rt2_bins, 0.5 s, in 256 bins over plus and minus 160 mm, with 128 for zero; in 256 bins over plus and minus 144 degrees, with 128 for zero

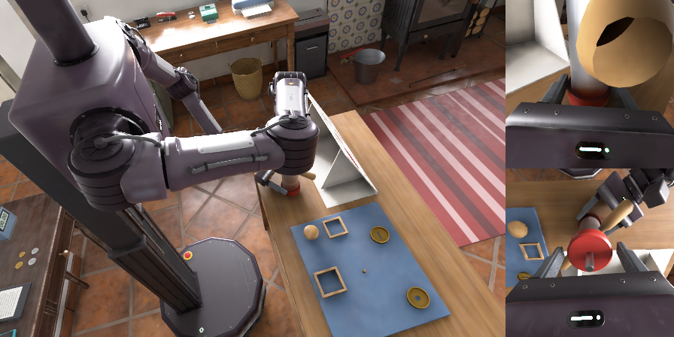R 459 30 958, 0 0 -100, 0 100 0, 87. L 457 34 811, 60 -76 -24, -79 -62 0, 70. Base. Camera 237 -579 1703, 10 63 -77, 94 -30 -13

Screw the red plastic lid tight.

0 128 128 128 128 128 138 53 128 128 128 128 128 128 116 128 128 128
